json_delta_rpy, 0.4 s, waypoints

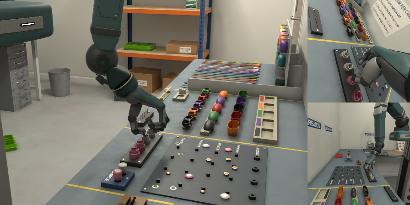R 335 309 842, 8 -5 -100, 58 81 0, 8, tips 18 30 107, 18 64 108, 6 43 74. Camera 861 -394 1227, -56 77 -32, 81 59 1

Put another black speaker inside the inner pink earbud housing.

{"arm": {"position": {"x": 50.9, "y": -39.2, "z": 0.3}, "rotation": {"roll": 5.7, "pitch": 8.2, "yaw": -22.6}, "grip": 0.09, "index": {"index_x": 0.0, "index_y": -0.1, "index_z": -0.1}, "middle": {"middle_x": 0.4, "middle_y": 0.2, "middle_z": 0.2}}}
